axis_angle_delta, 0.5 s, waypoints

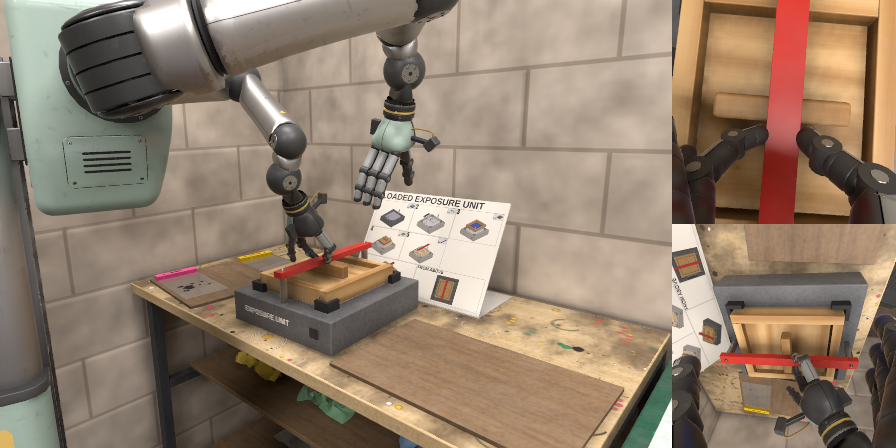R 573 -42 343, 5 27 -96, -93 -33 -14, 126, tips 0 -76 145, 23 74 147, 0 74 147, -23 74 147. L 515 157 159, 45 18 -87, 33 -94 -2, 19, tips 0 18 144, 23 -89 140, 0 -18 146, -23 -78 145. Base. Camera -4 -828 477, 49 85 -21, 87 -50 -2

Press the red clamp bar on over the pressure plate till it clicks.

right position: 0.0 0.0 0.0; rotation: -0.94 0.33 0.05 0.1; gripper: 12.6; thumb: 0.0 0.0 0.0; index: 0.0 -0.1 0.0; middle: 0.0 -0.1 0.0; ring: 0.0 -0.1 0.0
left position: 0.0 0.0 -1.4; rotation: 0.29 0.96 -0.06 0.1; gripper: 0.4; thumb: 0.0 -2.8 -1.5; index: 0.0 0.0 0.0; middle: 0.0 4.2 -2.6; ring: 0.0 0.0 0.0
base: 0.0 0.0 0.0
